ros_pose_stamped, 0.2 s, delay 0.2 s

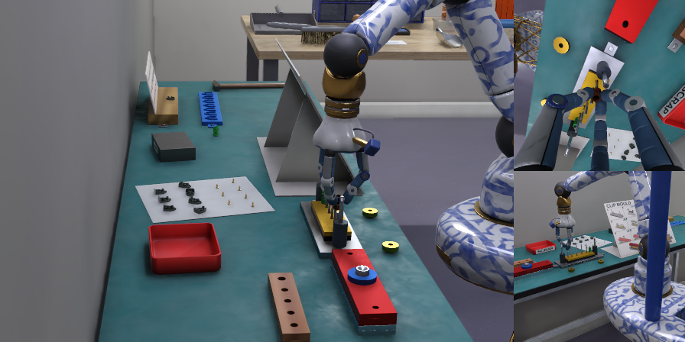R 484 104 98, 1 0 -100, 98 -21 1, 9, tips 0 -18 148, 9 5 147, -6 6 146. Base. Camera 941 1386 623, -22 -92 -34, -97 23 2
pose: {position: {x: 0.4843, y: 0.1039, z: 0.0976}, orientation: {x: 0.778, y: 0.628, z: 0.005, w: 0.003}}
gripper: {position: 0.0086}
thumb: {thumb_x: 0.0000, thumb_y: -0.0180, thumb_z: 0.1484}
index: {index_x: 0.0086, index_y: 0.0055, index_z: 0.1474}
middle: {middle_x: -0.0060, middle_y: 0.0063, middle_z: 0.1464}
base: {forward: 0.0000, left: 0.0000, turn_left: 0.000}

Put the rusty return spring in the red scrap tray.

pose: {position: {x: 0.4839, y: 0.1047, z: 0.1439}, orientation: {x: 0.778, y: 0.628, z: 0.004, w: 0.003}}
gripper: {position: 0.0000}
thumb: {thumb_x: 0.0000, thumb_y: -0.0120, thumb_z: 0.1459}
index: {index_x: 0.0062, index_y: 0.0026, index_z: 0.1458}
middle: {middle_x: -0.0025, middle_y: 0.0013, middle_z: 0.1437}
